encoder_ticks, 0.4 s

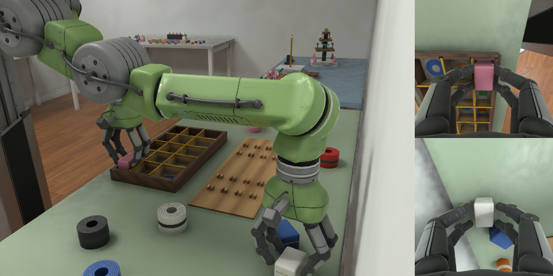R joints 30 14 40 36 145 109 -24, 518 -450 43, 1 1 -100, -75 66 0, 43, tips 19 -30 147, 18 29 147, -18 29 147, -18 -30 146. L joints -59 -42 55 87 43 -124 73, 220 -35 50, 0 0 -100, -86 50 0, 31, tips 18 23 146, 18 -23 146, -18 -23 146, -18 23 146. Torso joints 828. Base. Camera 349 -888 439, 9 92 -38, 99 -11 -3
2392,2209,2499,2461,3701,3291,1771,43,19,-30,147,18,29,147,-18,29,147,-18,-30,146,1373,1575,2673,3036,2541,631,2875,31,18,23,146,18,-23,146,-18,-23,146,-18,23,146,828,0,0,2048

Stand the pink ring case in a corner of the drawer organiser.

2392,2208,2498,2462,3702,3290,1772,43,19,-30,147,18,29,147,-18,29,147,-18,-30,147,1373,1579,2665,3035,2534,644,2867,16,18,11,142,18,-5,140,-18,-3,139,-18,4,139,828,0,0,2048
